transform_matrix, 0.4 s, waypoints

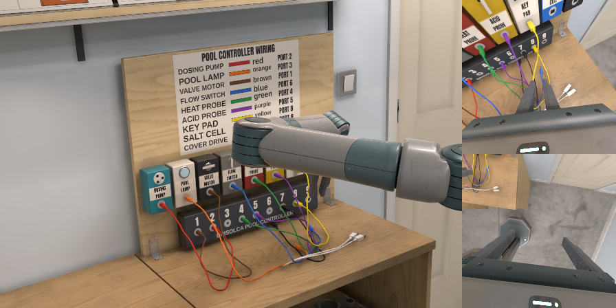R 424 -378 560, 0 0 -100, 0 -100 0, 128. L 658 122 157, 47 -16 -87, -34 -94 0, 21. Base. Camera -643 1184 783, 82 -49 -29, -53 -85 -5
right matrix: 1.000 -0.002 -0.001 0.424 -0.002 -1.000 0.001 -0.378 -0.001 -0.001 -1.000 0.560; gripper: 0.128
left matrix: 0.816 -0.336 0.470 0.658 -0.293 -0.942 -0.164 0.122 0.498 -0.004 -0.867 0.157; gripper: 0.021
base: 0.000 0.000 0.000

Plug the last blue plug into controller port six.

right matrix: 1.000 -0.002 -0.001 0.424 -0.002 -1.000 0.000 -0.378 -0.001 0.000 -1.000 0.560
left matrix: 0.810 -0.354 0.467 0.656 -0.306 -0.935 -0.179 0.114 0.500 0.002 -0.866 0.150
